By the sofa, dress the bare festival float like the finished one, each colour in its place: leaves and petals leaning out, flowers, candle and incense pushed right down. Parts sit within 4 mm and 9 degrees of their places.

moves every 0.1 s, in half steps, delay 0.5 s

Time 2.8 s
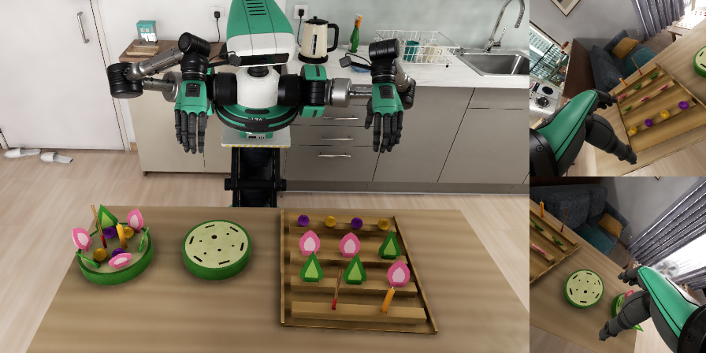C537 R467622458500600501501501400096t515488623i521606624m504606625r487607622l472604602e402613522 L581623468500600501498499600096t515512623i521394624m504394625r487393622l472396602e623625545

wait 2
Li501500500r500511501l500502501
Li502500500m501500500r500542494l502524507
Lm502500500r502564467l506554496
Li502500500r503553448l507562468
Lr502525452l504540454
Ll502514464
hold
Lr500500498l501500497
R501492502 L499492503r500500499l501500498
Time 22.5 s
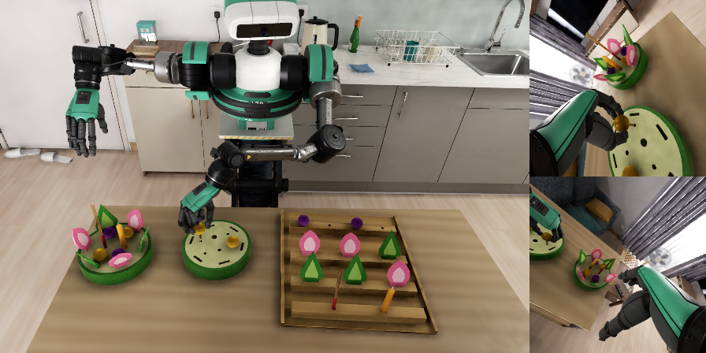C537 R394634470500600501502501400096t515488623i521606624m504606625r487607622l472604602e375615571 L466679434508598481593500537028t515475624i524432626m507434625r490458559l478460554e556646493

L501508502
L501508502
L500504500
hold
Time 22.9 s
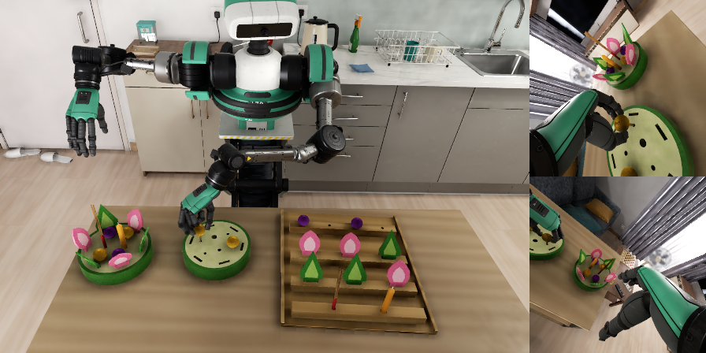C537 R394634470500600501502501400096t515488623i521606624m504606625r487607622l472604602e375615571 L466680434508598481593500537028t515475624i524432626m507434625r490458559l478460554e556646493

hold
hold
hold
L500510500t501495499
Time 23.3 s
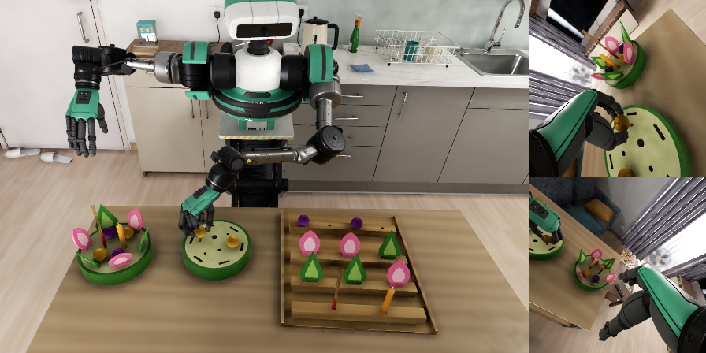C537 R394634470500600501502501400096t515488623i521606624m504606625r487607622l472604602e375615571 L466682434508598481593500537028t515475624i524432626m507434625r490458559l478460554e556647494

L503520501501500502500t500498500i500501500m500501500
L503526501500500504500t500501500i500499500m500499500
L503524501t500501500i500498500m500498500
L503516501t500502500i500498500m500498500
Lt500502500i500497500m500497500
Lt500503500m500497500
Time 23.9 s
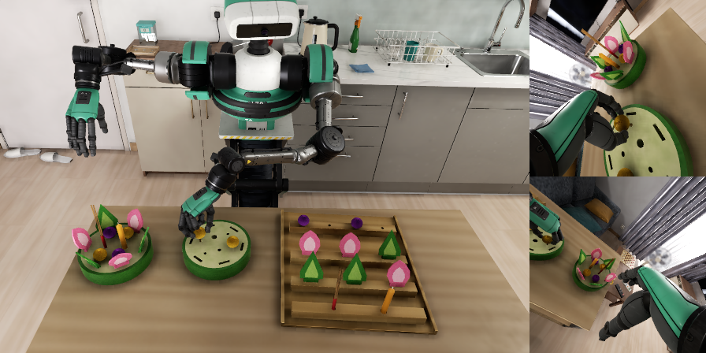C537 R394634470500600501502501400096t515488623i521606624m504606625r487607622l472604602e375615571 L466684434507598481593500537028t515476624i524432626m507434625r490458559l478460554e556648494

Lt500501500i500498500m500496500r500501502l500500501
L500498500t500501500i500498500r500500502l501501503
L500492500t500505500i500494500m500493500r500500502l501502503
L500484500r500500502l501501503
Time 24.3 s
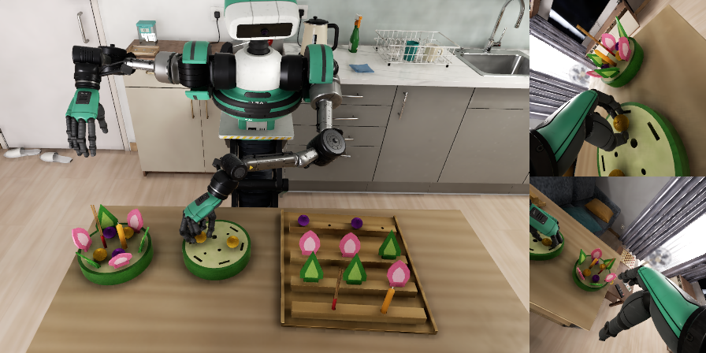C537 R394634470500600501502501400096t515488623i521606624m504606625r487607622l472604602e375615571 L466687434506598481593502537032t515478624i524430626m507431625r490458559l478460554e557650495

L498472501r500500502
L501462502r500500502l500500502
L516460506500504500500r500500502
L537468511500508500500l500500502
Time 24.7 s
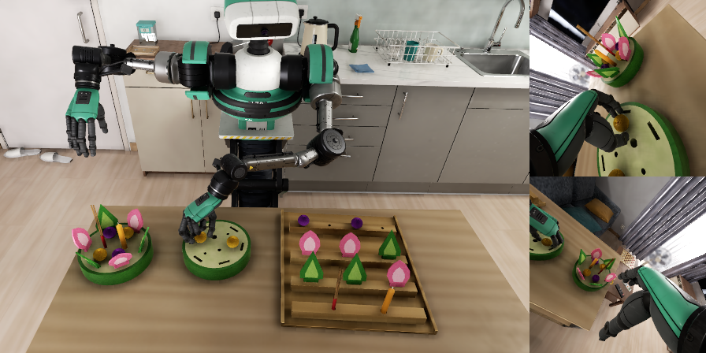C537 R394634470500600501502501400096t515488623i521606624m504606625r487607622l472604602e375615571 L466687434506598481593502537039t515480624i524426626m507427625r490458561l479461556e557650495

L570480520500514500500
L601492529502520499500r500501501
L624498536502524499500
L634500538501528497500r500501501e619504540
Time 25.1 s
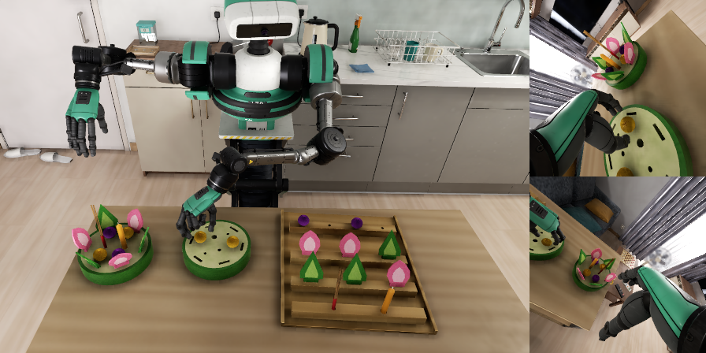C537 R394635470500600501502501400096t515488623i521606624m504606625r487607622l472604602e375615571 L467680435505598480593502536047t515484624i524422626m507422625r490459564l479461558e558648494

L637500540501528497500e617498548
L637502540501528497500e609494556
L637504540502528499500
L635506539502528499500
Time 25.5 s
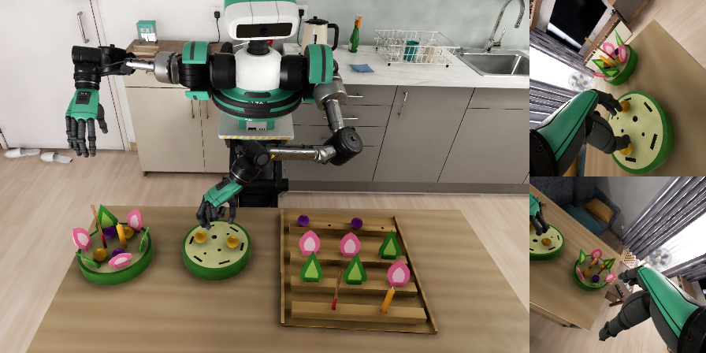C537 R394635470500600501502501400096t515488623i521606624m504606625r487607622l472604602e375615571 L486677440503598480597502524047t515484624i524422626m507422625r490459565l478461560e576650498

L629512538501528497500
L616516533501526497500
L586516525501518497500
L554512516502510499500
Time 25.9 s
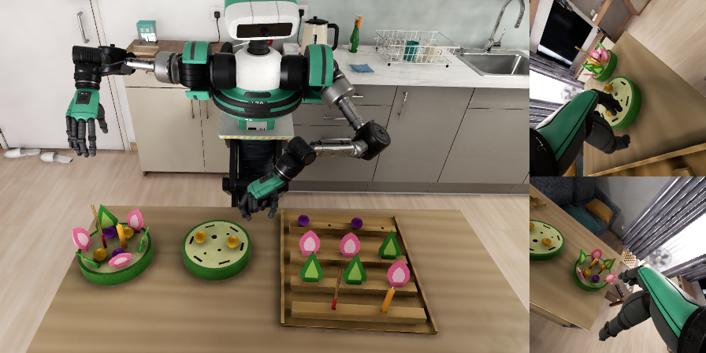C537 R394635470500600501502501400096t515488623i521606624m504606625r487607622l472604602e375615571 L514677449499598479600501504047t515484624i524422626m507422625r490460566l478461560e600649510

L526508508502506499500
hold
L500500500
hold
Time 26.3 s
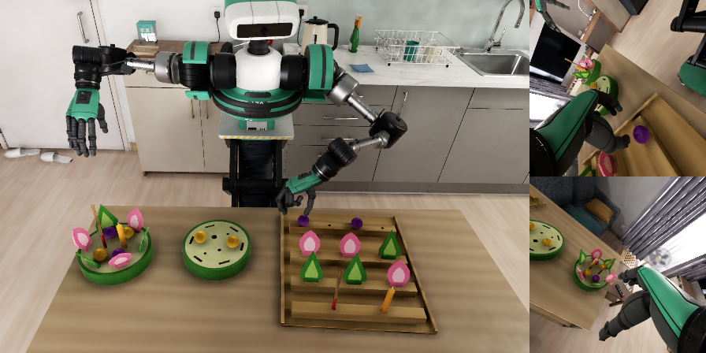C537 R394634470500600501502501400096t515488623i521606624m504606625r487607622l472604602e375615571 L537680456497598478599500486047t515484624i524422626m507422625r490460566l479461560e613646523

L500502500t500497500i500504500m500503500
L499516498t500495500i500506500m500505500
L501530497502500499500t500495500m500505500
L501536497t500495500i500506500m500505500
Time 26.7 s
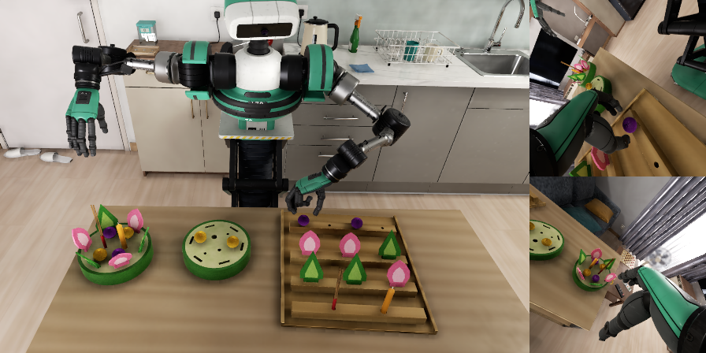C537 R394634470500600501502501400096t515488623i521606624m504606625r487607622l472604602e375615571 L540681457496598479599500484047t515484624i524422626m507422625r490460566l479461560e615646525

L499534498t500496500i500506500m500505500
L500522500t500496500i500506500m500505500
Lt500496500i500507500m500505500
Lt500495500i500507500m500505500
Lt500498499i499503499m500501499
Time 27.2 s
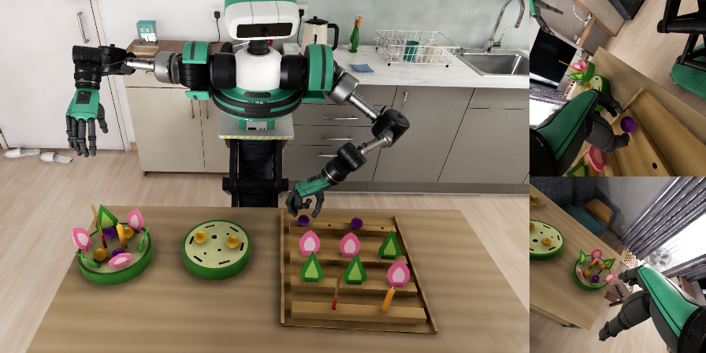C537 R394634470500600501502501400096t515488623i521606624m504606625r487607622l472604602e375615571 L541685456497598480599500484038t515480624i524428626m507427625r490460566l479461560e614647525

L500500500t500494498i499503498m500502498r500500498l500500498
Lr500500497l501500497
L500496500m500502499
L500484500t501494499r500500497l501499497
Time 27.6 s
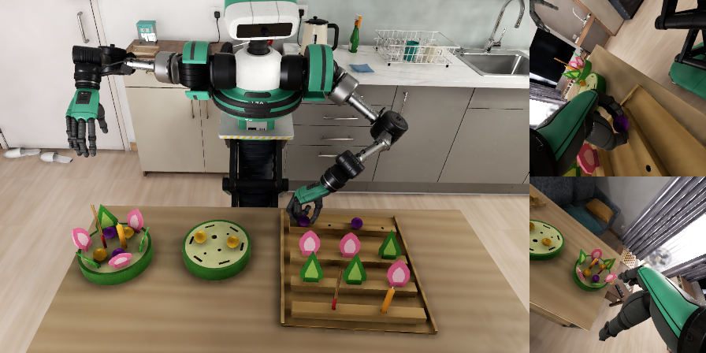C537 R394634470500600501502501400096t515488623i521606624m504606625r487607622l472604602e375615571 L540689456497598480599500484029t515477625i524434626m507432626r490460566l479461560e614648525

L500466500
L500448500
L498438501r500499498l500499498
L486452498500498500500
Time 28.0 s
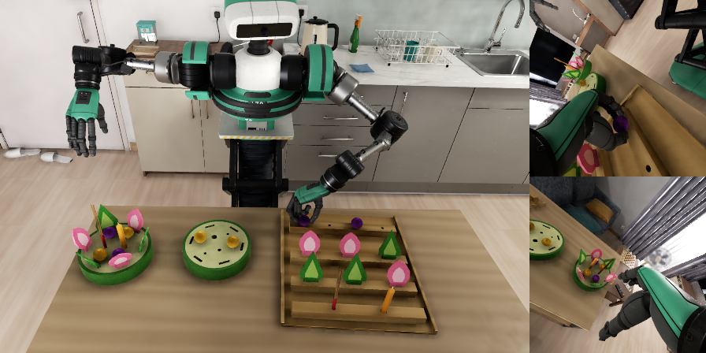C537 R394634470500600501502501400096t515488623i521606624m504606625r487607622l472604602e375615571 L540689456497598480599500484028t515476624i524434625m507432625r490460564l479461558e614648525

L468476493500496500500e486494476
L435492485500494500500
L406496476500490500500
L387500473500488500500
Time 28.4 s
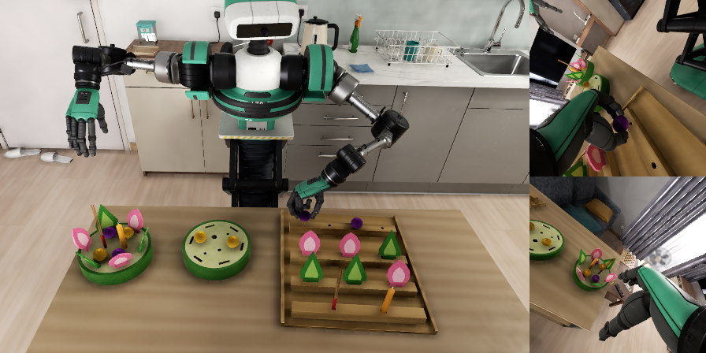C537 R394634470500600501502501400096t515488623i521606624m504606625r487607622l472604602e375615571 L540681456497598480599500484028t515476624i524434625m507432625r490460561l479460555e614646524

L379500470498488501500
L374498470498488501500
L375498471498488501500
L382504472498488501500
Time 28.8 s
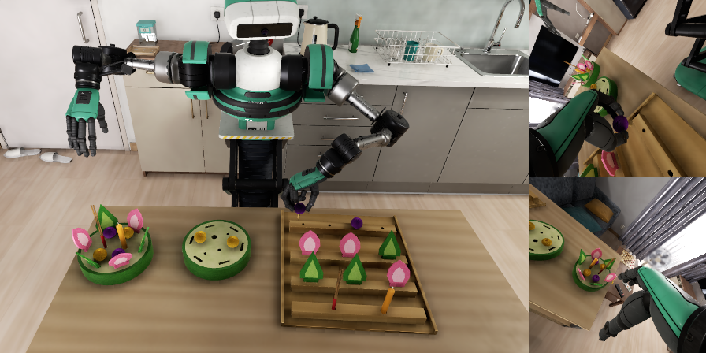C537 R394634470500600501502501400096t515488623i521606624m504606625r487607622l472604602e375615571 L531676454498598480599500487028t515476624i524434625m507432625r490459560l479459554e608647516

L395508475498488501500
L422512482
L452514488498496501500
L478510495
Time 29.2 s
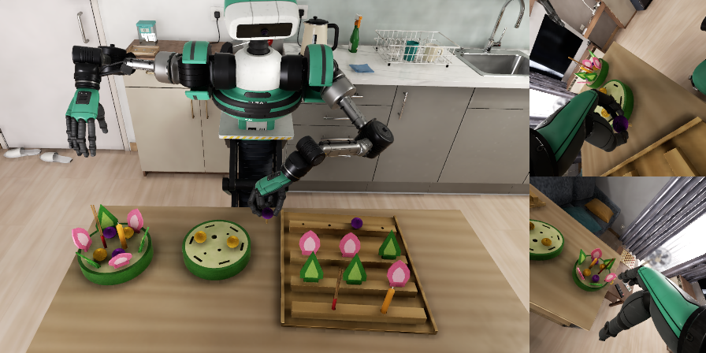C537 R394634470500600501502501400096t515488623i521606624m504606625r487607622l472604602e375615571 L506676447500598480600499496028t515476624i524434625m507432625r490459560l479459554e589649503

L495504498499498503500
L500500500
hold
hold
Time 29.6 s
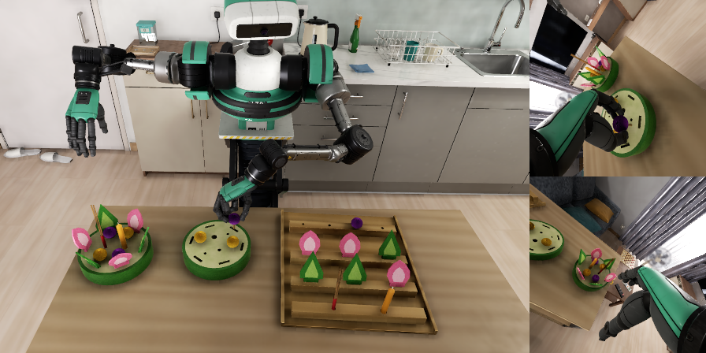C537 R394635470500600501502501400096t515488623i521606624m504606625r487607622l472604602e375615571 L486678443501598480600499502028t515476624i524434625m507432625r490459560l479459554e575649497

hold
L503504501e504496498
L501510502
L500510500
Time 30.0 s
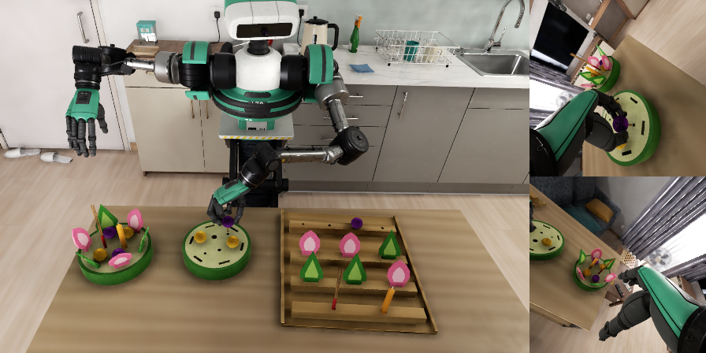C537 R394634470500600501502501400096t515488623i521606624m504606625r487607622l472604602e375615571 L485679442501598479600500504028t515476624i524434625m507432625r490459560l479459554e575649497

L500510500
L500508500
L501508502
hold
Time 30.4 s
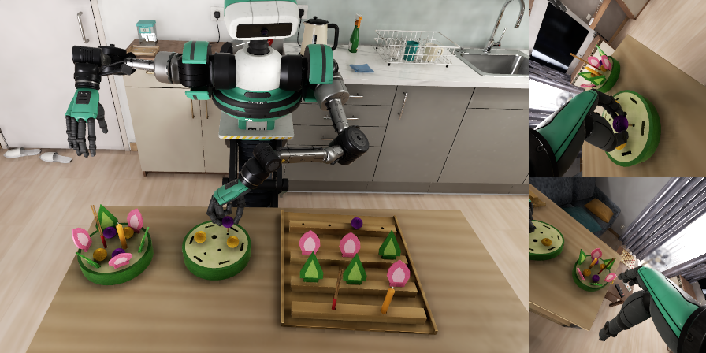C537 R394634470500600501502501400096t515488623i521606624m504606625r487607622l472604602e375615571 L485680442501598479600500504028t515476624i524434625m507432625r490459560l479459554e575649497

hold
hold
hold
L499510498502500499500t500496500m500502500r500499499
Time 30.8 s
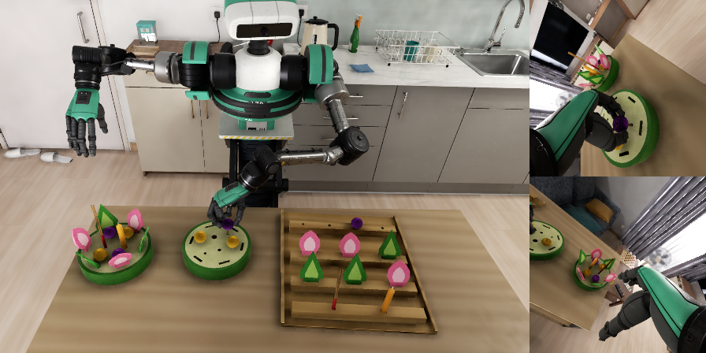C537 R394634470500600501502501400096t515488623i521606624m504606625r487607622l472604602e375615571 L485682442501598479600500504028t515476624i524434625m507432625r490459560l479459554e575650498

L499520498503500496500t500499500i500501500m500501500r500500499
L500526500503500496500t500501500i500499500m500499500r500501500
L500524500i500498500m500498500r500500501
L500516500502500499500t500502500i500498500m500497500
Li500498500
Li500498500
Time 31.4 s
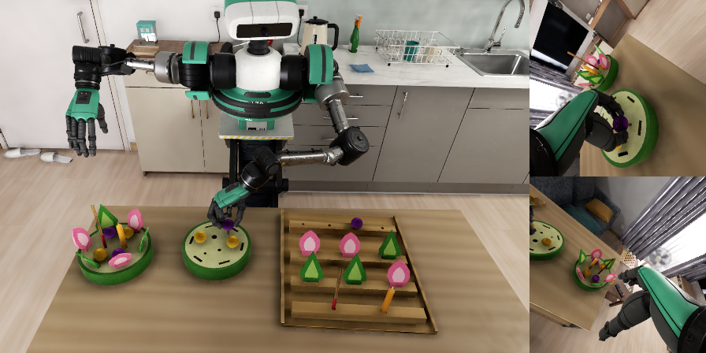C537 R394634470500600501502501400096t515488623i521606624m504606625r487607622l472604602e375615571 L485683442501598480600500504028t515477624i524434625m507432625r490458559l479459554e575650498

Lt501500500i500496500m500499500r500500502l500500502
L499496503t500501500i500496500m500497500r500502503
L498484501t500505500i500492500m500493500r500502503
L500466500r500501503l500500502
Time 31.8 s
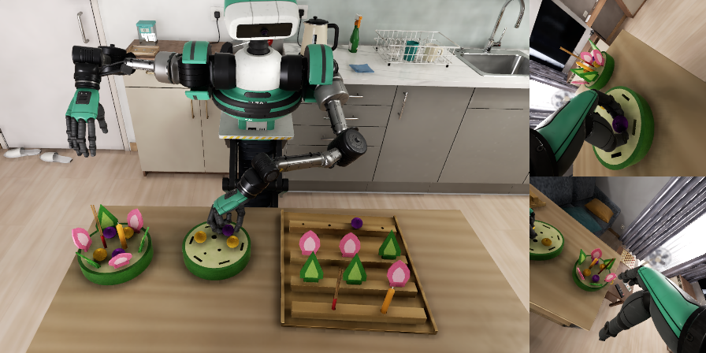C537 R394634470500600501502501400096t515488623i521606624m504606625r487607622l472604602e375615571 L485688442503598482600498504032t515478624i524432625m507430625r490459560l479459554e574651498

L504442500
L514428502t500502500r500500502
L538444506500502500500l500500501
L566468508500504500500r500500501
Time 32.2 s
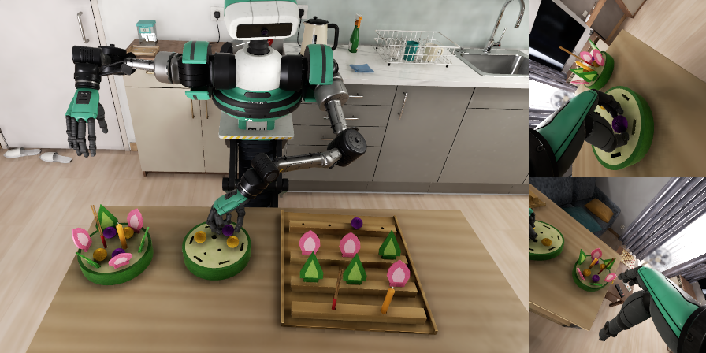C537 R394634470500600501502501400096t515488623i521606624m504606625r487607622l472604602e375615571 L485687443503598482600498504036t515479624i524428625m507428625r490460562l478459556e574651498

L599488512500506500500l501501502
L622496514500508500500e596498542
L635500517500508500500l500501501
L638500518500508500500l500501501
